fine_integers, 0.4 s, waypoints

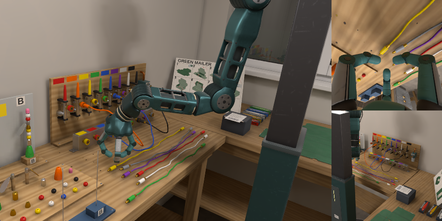R 371 245 898, -1 7 -100, -99 -14 0, 31, tips 0 -24 136, 20 12 136, -21 12 136. Base. Camera -167 1000 1403, 42 -85 -32, -88 -47 10
37059,24539,89805,-23382,20242,882,3083,0,-2387,13644,2035,1175,13609,-2059,1189,13640,0,0,0

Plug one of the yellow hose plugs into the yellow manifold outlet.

36987,24673,89298,-23548,20039,959,3118,0,-2427,13667,2045,1177,13603,-2035,1206,13646,19,0,3
